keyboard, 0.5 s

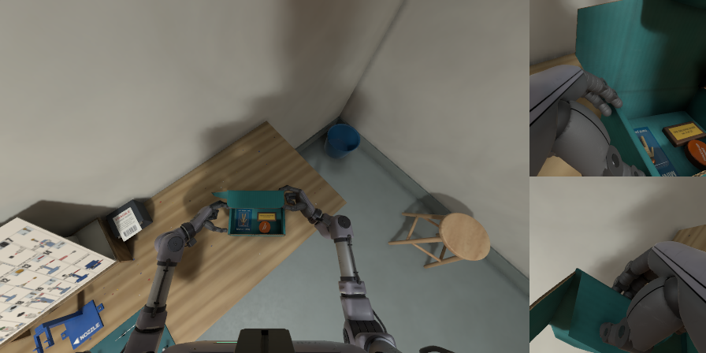R 58 698 181, -100 -8 1, 1 0 100, 28, tips 15 25 124, 22 69 125, 5 69 124, -11 40 63, -27 38 56. L -158 775 117, 75 66 -2, -9 7 -99, 77, tips 15 -1 125, 25 -93 125, 5 -92 125, -11 -40 66, -27 -38 59. Base. Head 0 69. Camera 851, 0 93 36, 100 0 0

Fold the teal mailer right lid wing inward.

R> d27 s1 z17 thumb -1 -4 0 index 0 3 1 middle 0 3 1 ring 0 0 1 little 0 0 1 L> a25 r23 w5 k1 q1 l4 x16 thumb 0 -14 1 index 0 0 1 middle 0 8 0 ring 0 0 -1 little 0 0 -2
